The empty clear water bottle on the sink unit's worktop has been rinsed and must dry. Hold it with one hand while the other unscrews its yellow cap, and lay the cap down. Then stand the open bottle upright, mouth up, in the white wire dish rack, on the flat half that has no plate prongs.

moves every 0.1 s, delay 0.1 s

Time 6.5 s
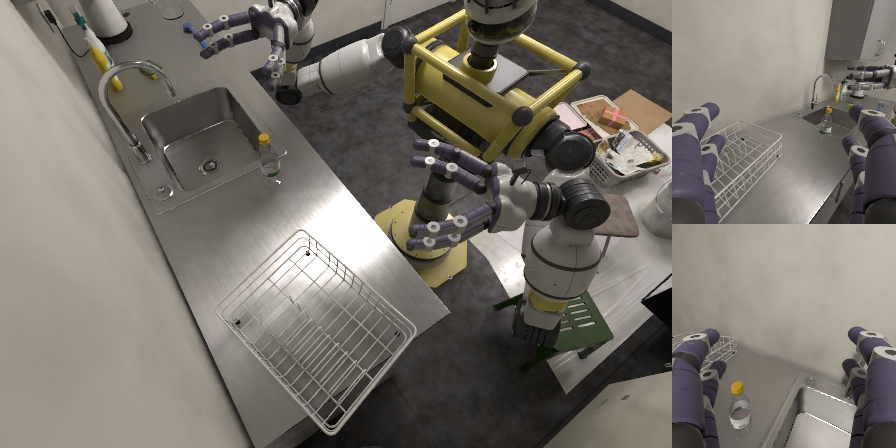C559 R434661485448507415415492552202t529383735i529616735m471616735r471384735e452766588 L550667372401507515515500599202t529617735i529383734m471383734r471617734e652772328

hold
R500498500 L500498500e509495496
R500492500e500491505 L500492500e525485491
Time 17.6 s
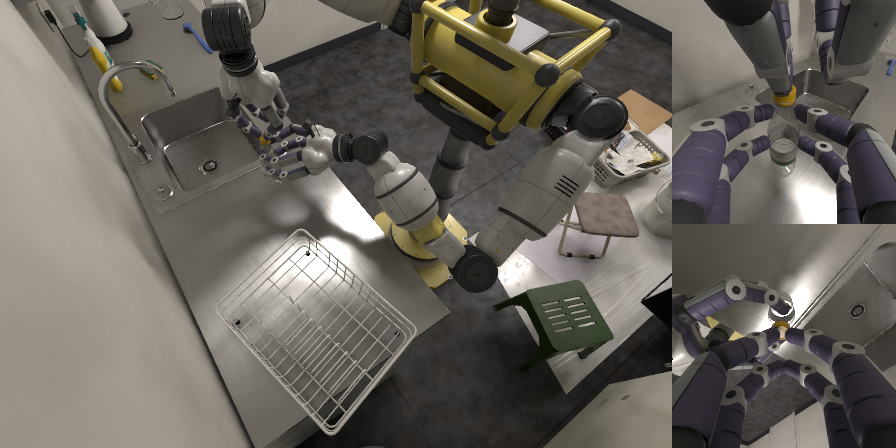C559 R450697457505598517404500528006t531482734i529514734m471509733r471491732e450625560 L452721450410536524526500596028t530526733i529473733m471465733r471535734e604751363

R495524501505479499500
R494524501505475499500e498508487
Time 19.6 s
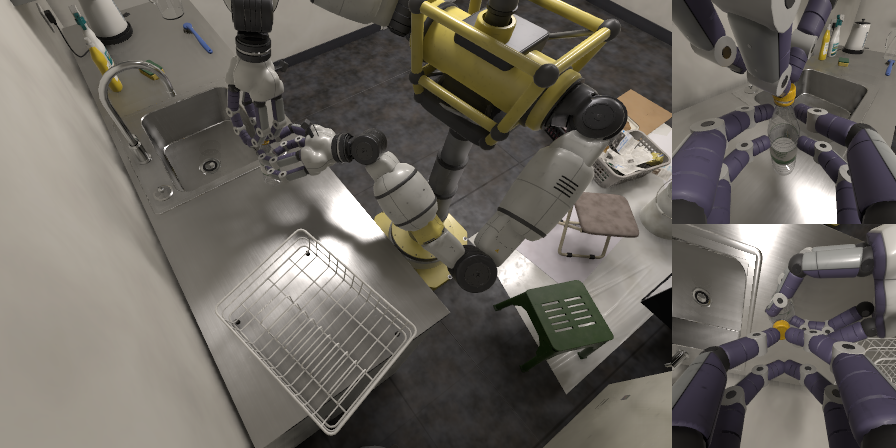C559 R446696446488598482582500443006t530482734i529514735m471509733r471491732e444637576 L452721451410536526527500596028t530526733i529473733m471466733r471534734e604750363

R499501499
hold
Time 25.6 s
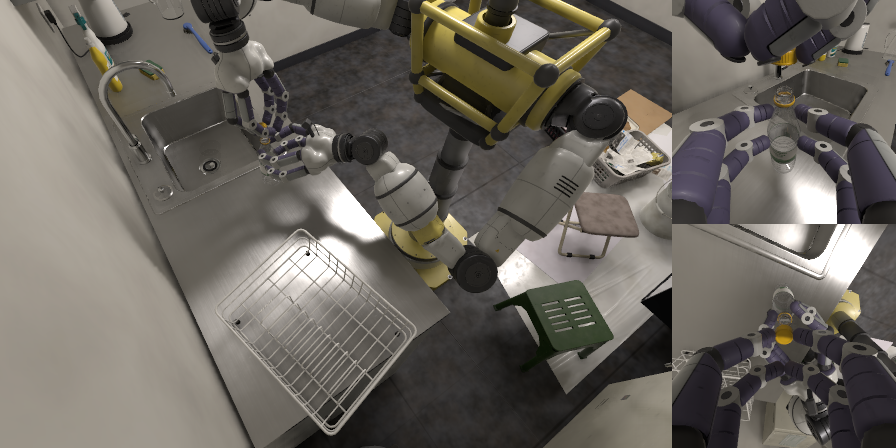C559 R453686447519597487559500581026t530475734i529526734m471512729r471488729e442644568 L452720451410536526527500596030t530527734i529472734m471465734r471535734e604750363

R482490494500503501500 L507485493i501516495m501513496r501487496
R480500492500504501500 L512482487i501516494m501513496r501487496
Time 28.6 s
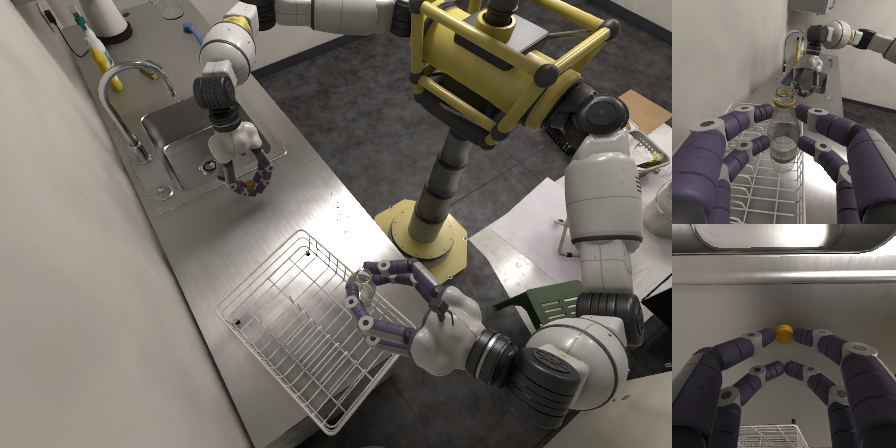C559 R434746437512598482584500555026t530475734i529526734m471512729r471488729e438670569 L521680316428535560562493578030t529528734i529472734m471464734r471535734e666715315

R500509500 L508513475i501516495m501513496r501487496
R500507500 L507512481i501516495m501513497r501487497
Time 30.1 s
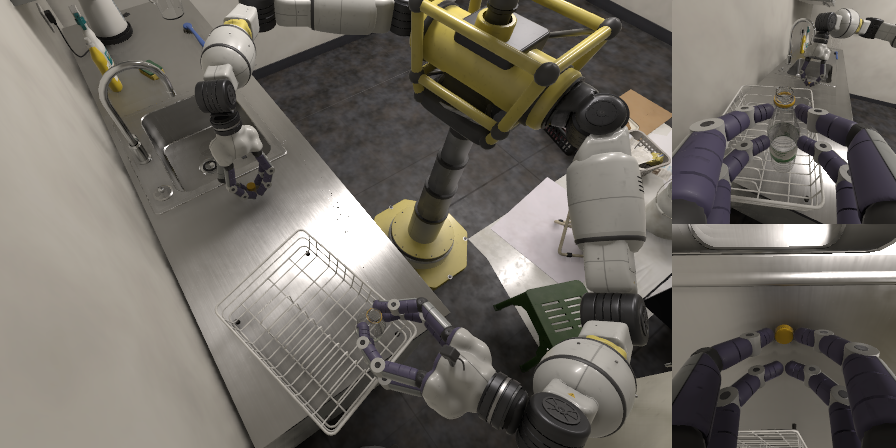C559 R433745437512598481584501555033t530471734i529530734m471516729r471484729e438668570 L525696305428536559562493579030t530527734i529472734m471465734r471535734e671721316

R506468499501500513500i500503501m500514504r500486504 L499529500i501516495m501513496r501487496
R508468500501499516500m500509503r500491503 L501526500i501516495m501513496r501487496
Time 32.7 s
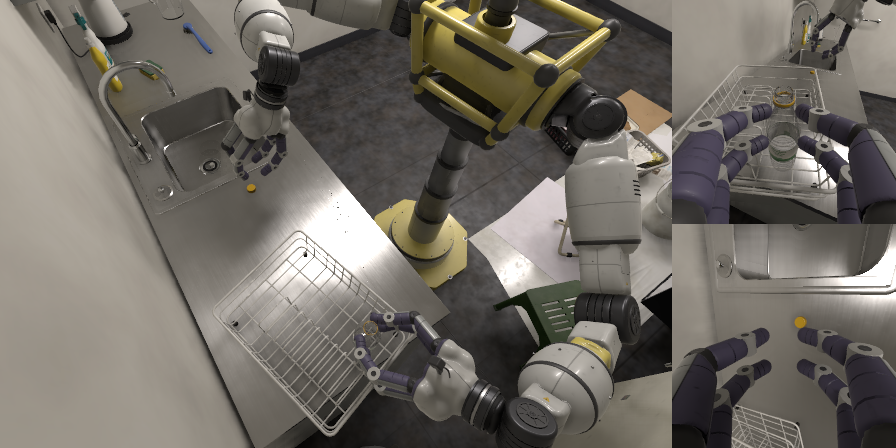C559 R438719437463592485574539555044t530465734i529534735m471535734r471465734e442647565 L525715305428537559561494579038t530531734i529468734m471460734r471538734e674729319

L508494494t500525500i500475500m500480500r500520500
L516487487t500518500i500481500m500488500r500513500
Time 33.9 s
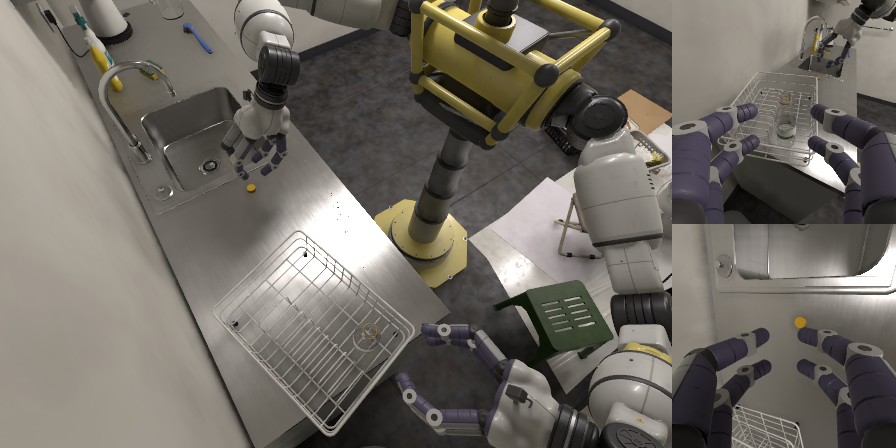C559 R438719437463592485574539555044t530465734i529534735m471535734r471465734e442647565 L546695287423537551553494584084t530554734i529445734m471445734r471555734e689718315

hold
hold
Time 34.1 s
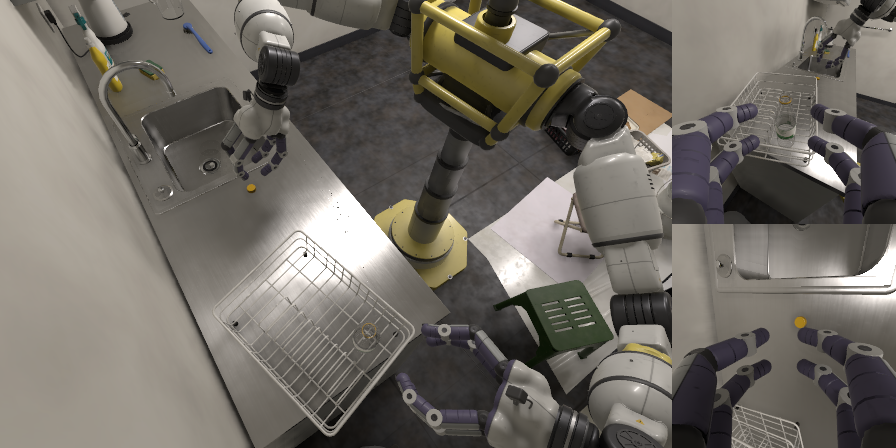C559 R438719437463592485574539555044t530465734i529534735m471535734r471465734e442647565 L547695287423537552553494584084t530554734i529445734m471445734r471555734e689718315

hold
hold
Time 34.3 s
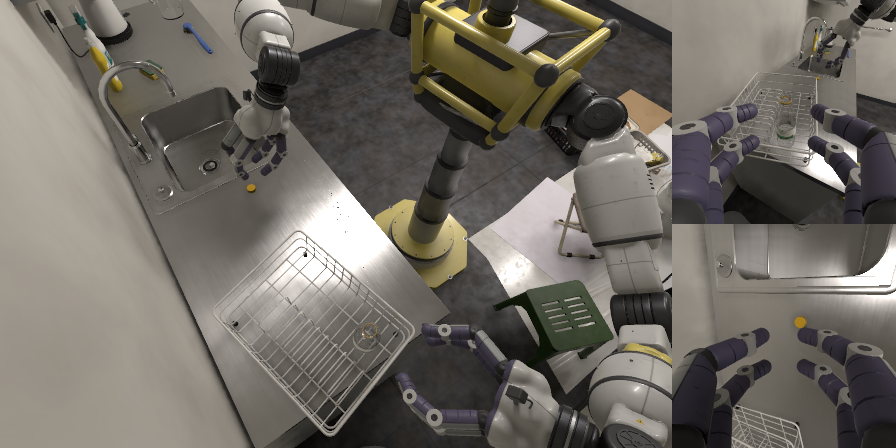C559 R438719437463592485574539555044t530465734i529534735m471535734r471465734e442647565 L546695287423537552553494584084t530554734i529445734m471445734r471555734e689718315

hold
hold
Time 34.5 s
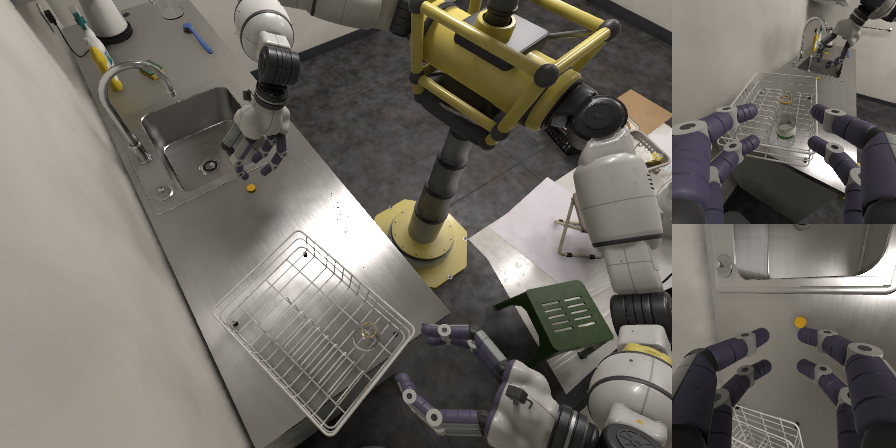C559 R438719437463592485574539555044t530465734i529534735m471535734r471465734e442647565 L546695287423537552553494584084t530554734i529445734m471445734r471555734e689718315

hold
hold
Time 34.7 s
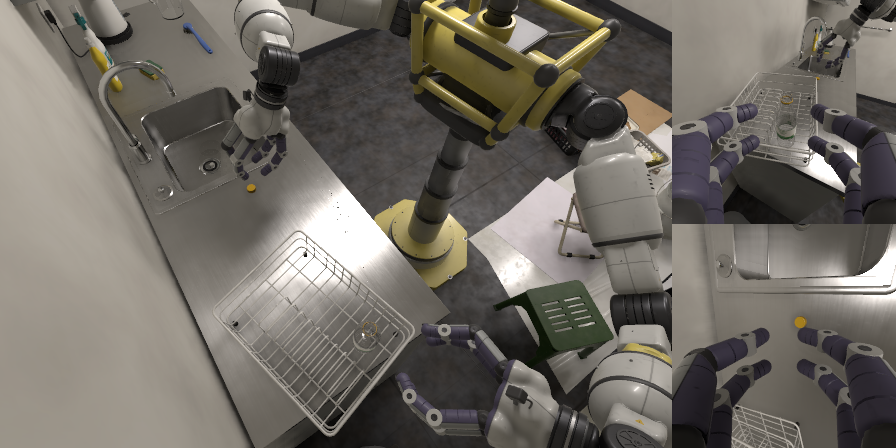C559 R438719437463592485574539555044t530465734i529534735m471535734r471465734e442647565 L546695287423537552553494584084t530554734i529445734m471445734r471555734e689718315

hold
hold
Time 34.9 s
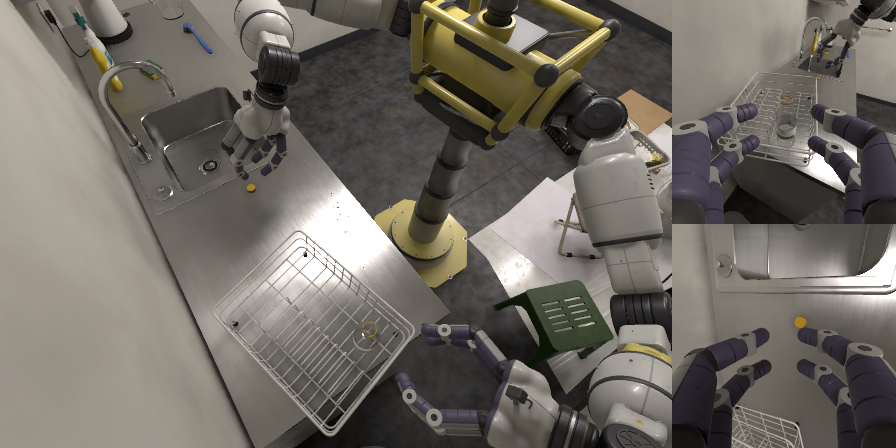C559 R438719437463592485574539555044t530465734i529534735m471535734r471465734e442647565 L546695287423537552553494584084t530554734i529445734m471445734r471555734e689718315

hold
hold
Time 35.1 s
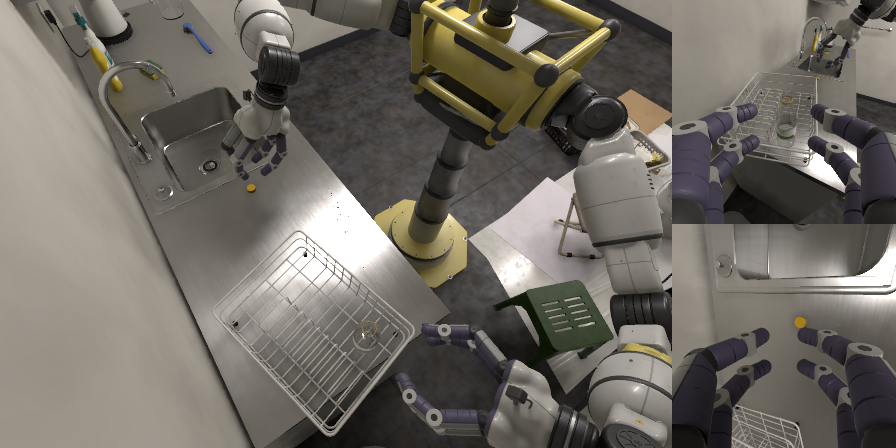C559 R438719437463592485574539555044t530465734i529534735m471535734r471465734e442647565 L546695287423537552553494584084t530554734i529445734m471445734r471555734e689718315

hold
hold
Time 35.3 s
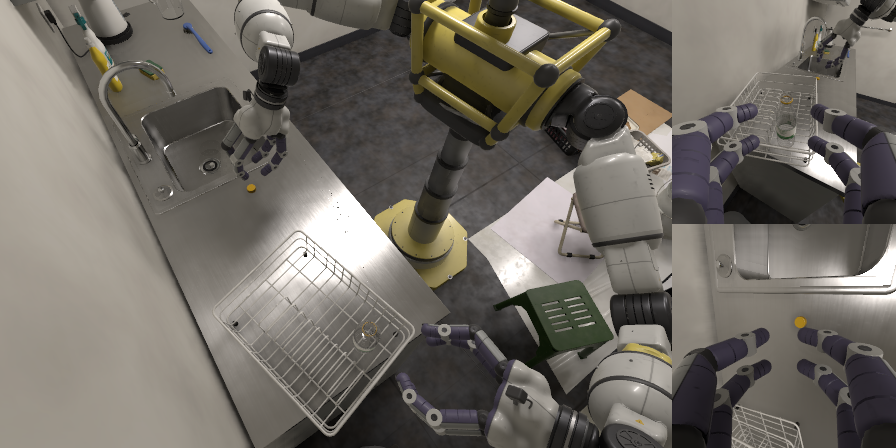C559 R438719437463592485574539555044t530465734i529534735m471535734r471465734e442647565 L546695287423537552553494584084t530554734i529445734m471445734r471555734e689718315

hold
hold
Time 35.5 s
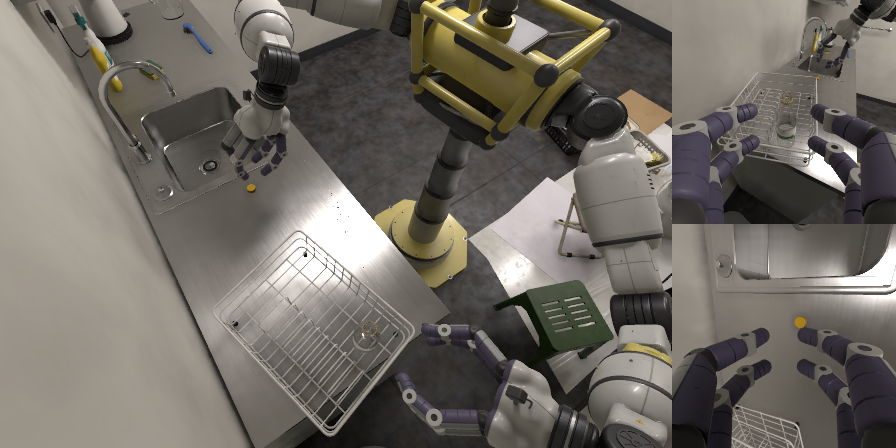C559 R438719437463592485574539555044t530465734i529534735m471535734r471465734e442647565 L546695287423537552553494584084t530554734i529445734m471445734r471555734e689718315

hold
hold
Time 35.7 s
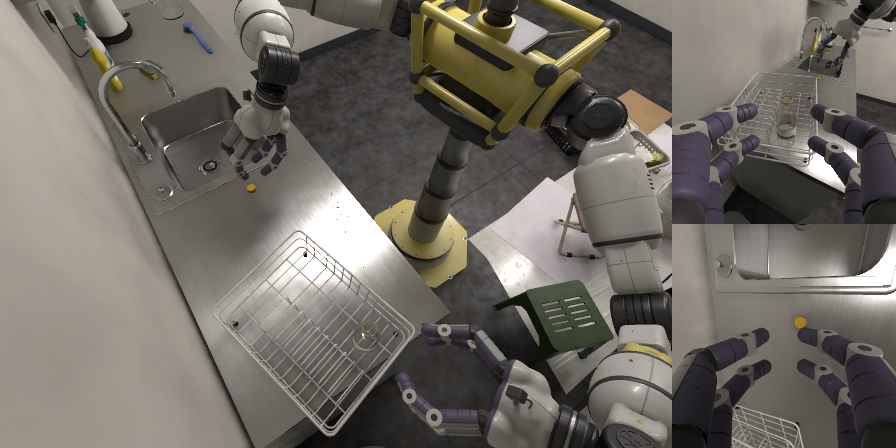C559 R438719437463592485574539555044t530465734i529534735m471535734r471465734e442647565 L546695287423537552553494584084t530554734i529445734m471445734r471555734e689718315

hold
hold
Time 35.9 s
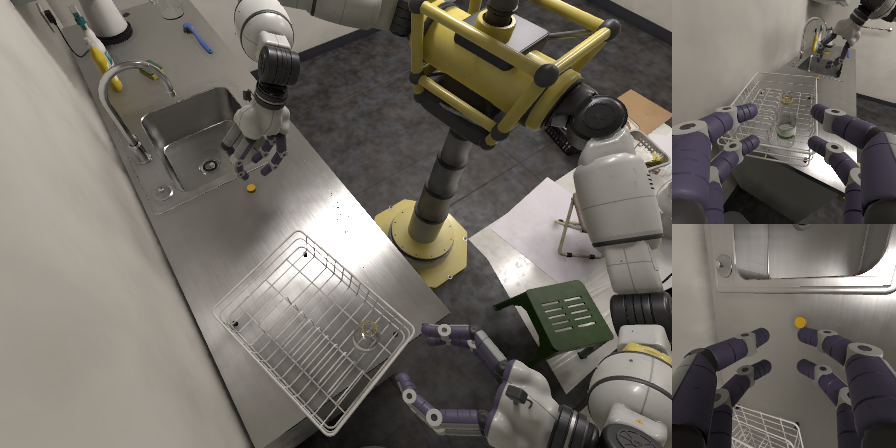C559 R438719437463592485574539555044t530465734i529534735m471535734r471465734e442647565 L546695287423537552553494584084t530554734i529445734m471445734r471555734e689718315

done
